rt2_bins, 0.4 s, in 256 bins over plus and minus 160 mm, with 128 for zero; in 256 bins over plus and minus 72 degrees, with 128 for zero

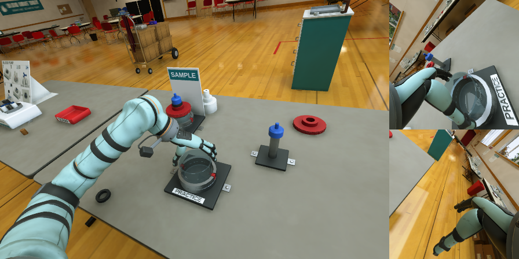R 490 -430 999, 0 0 -100, 97 -26 0, 81, tips 13 -10 103, 18 89 104, 3 90 105. L 473 306 884, 2 3 -100, -63 78 2, 81, tips 13 16 100, 18 -96 100, 3 -95 102. Base. Head 35 25. Camera 205 53 1271, 61 52 -60, 56 -82 -15

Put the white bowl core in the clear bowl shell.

0 128 128 128 128 128 128 0 128 128 128 128 128 128 128 128 128 128 128 138 128 128 128 0 128 128 128 128 129 128 129 128 128 128 128 128 128 128
